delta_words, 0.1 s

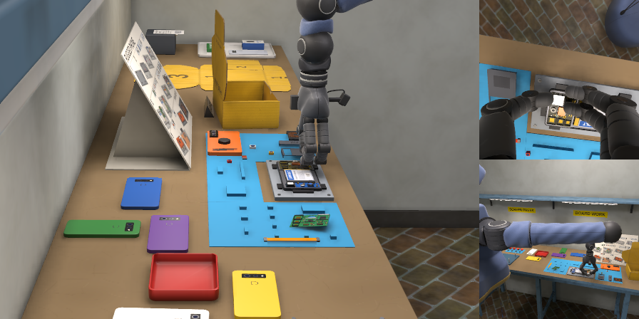R 175 597 1713, 1 100 0, 15 0 -99, 17, tips 0 -20 159, 15 19 160, -15 18 160. Base. Camera 622, 1 33 94, 100 -3 0

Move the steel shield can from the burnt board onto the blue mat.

R right 1 down 3 open 1t500500500i500501500m500500500 B500500500
